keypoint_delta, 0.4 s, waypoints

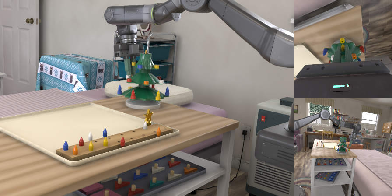R -44 261 1517, 15 97 -20, 81 0 59, 10. Base. Camera 1158, 1 22 97, 100 -6 0

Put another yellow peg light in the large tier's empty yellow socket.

R498518499503500503496500497 B500500500
